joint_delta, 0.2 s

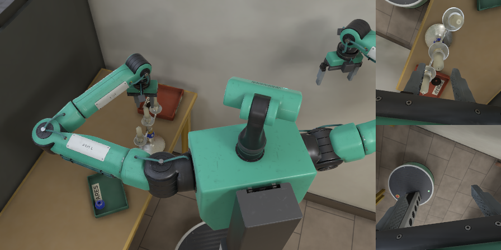R joints 17 113 7 126 -58 96 -144, 354 -415 1231, 0 0 -100, 0 -100 0, 110. L joints 85 60 -72 123 -85 102 -131, 472 274 1100, 1 -1 -100, 23 97 0, 45. Torso joints 678. Base. Camera -460 257 2207, 58 -9 -81, -17 -98 -1

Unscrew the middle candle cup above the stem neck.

R499500501500500500500500 L494501498502493495501500 B500500500
